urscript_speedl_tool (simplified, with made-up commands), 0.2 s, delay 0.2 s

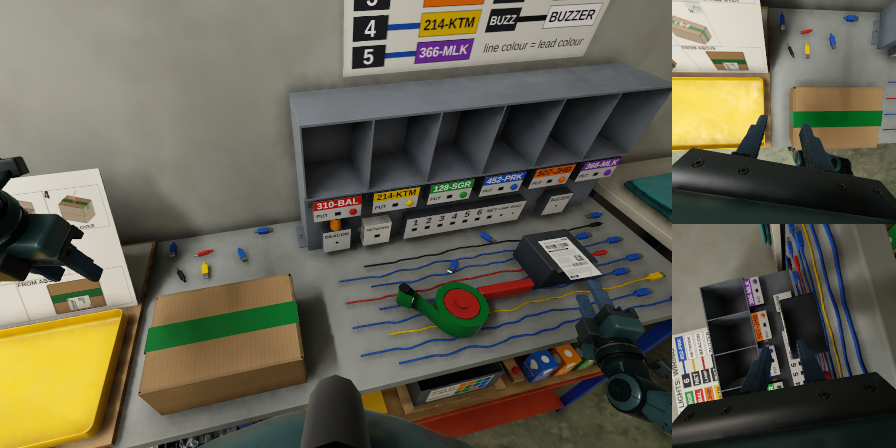R 517 574 389, 20 7 98, -1 100 -7, 36. L -375 379 292, 1 97 25, 100 -1 0, 46. Base. Head 0 44. Camera 658, 0 70 72, 100 0 0

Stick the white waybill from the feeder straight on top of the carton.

right: speedl(in_tool([0.012, -0.005, 0.077, 0.00, 0.02, 0.00]), a=5)
right: rq_move(172)
left: speedl(in_tool([0.000, 0.000, 0.000, 0.00, 0.00, 0.00]), a=5)
left: rq_move(149)
set_base([0.000, 0.000, 0.00])
set_head([0.00, 0.00])
